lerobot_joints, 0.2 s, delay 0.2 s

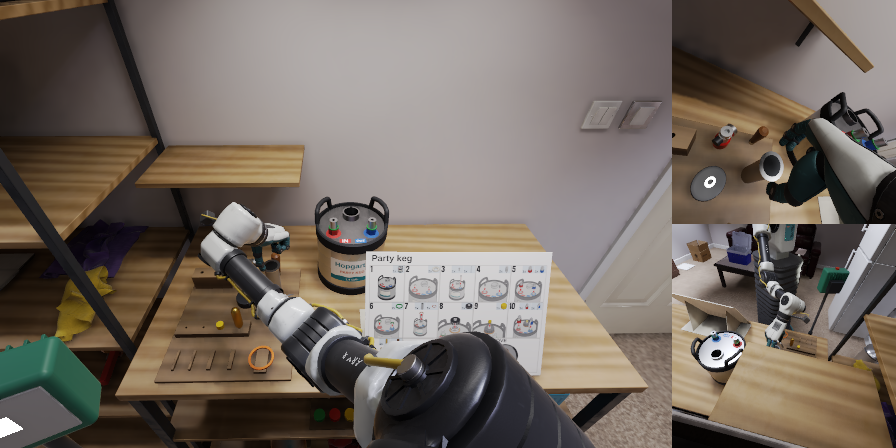R joints 35 20 62 -18 -84 68, 538 -500 163, 0 0 -100, 21 -98 0, 57, tips 15 11 124, 23 83 125, 6 83 125, -10 40 65, -21 39 59. Torso joints 436. Base. Head -56 38. Camera 42 -76 772, 44 -65 -62, -83 -56 0
{"j1.pos": 35.0, "j2.pos": 19.6, "j3.pos": 62.1, "j4.pos": -18.2, "j5.pos": -84.2, "j6.pos": 67.8, "grip.pos": 59, "thumb_x.pos": 15.1, "thumb_y.pos": 11.4, "thumb_z.pos": 124.3, "index_x.pos": 23.4, "index_y.pos": 83.2, "index_z.pos": 125.4, "middle_x.pos": 6.5, "middle_y.pos": 82.9, "middle_z.pos": 125.1, "ring_x.pos": -10.0, "ring_y.pos": 40.1, "ring_z.pos": 65.3, "little_x.pos": -21.4, "little_y.pos": 38.8, "little_z.pos": 59.1, "t1.pos": 436.5, "forward.pos": 0.0, "left.pos": 0.0, "turn_left.pos": 0.0, "pan.pos": -56.1, "tilt.pos": 38.0}

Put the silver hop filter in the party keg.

{"j1.pos": 35.0, "j2.pos": 19.2, "j3.pos": 59.8, "j4.pos": -18.6, "j5.pos": -82.1, "j6.pos": 68.7, "grip.pos": 61, "thumb_x.pos": 15.2, "thumb_y.pos": 9.9, "thumb_z.pos": 124.3, "index_x.pos": 23.4, "index_y.pos": 82.7, "index_z.pos": 125.3, "middle_x.pos": 6.5, "middle_y.pos": 83.2, "middle_z.pos": 125.2, "ring_x.pos": -10.1, "ring_y.pos": 40.4, "ring_z.pos": 65.8, "little_x.pos": -21.2, "little_y.pos": 38.6, "little_z.pos": 59.5, "t1.pos": 436.5, "forward.pos": 0.0, "left.pos": 0.0, "turn_left.pos": 0.0, "pan.pos": -56.0, "tilt.pos": 38.0}
